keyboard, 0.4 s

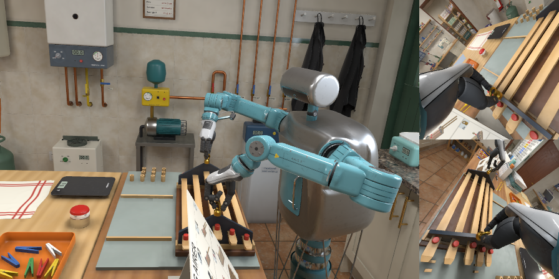R 19 484 1286, 0 100 0, -29 0 -96, 1, tips 14 35 124, 16 58 125, 6 43 70. L 54 485 887, 0 100 0, 97 0 -25, 3, tips 15 -33 124, 16 -58 125, 6 -44 74. Base. Camera 1516, 2 31 95, 100 -6 0

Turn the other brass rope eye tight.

R> e43 x1 thumb 0 2 0 middle 0 0 1 L> e43 x3 thumb 0 -1 0
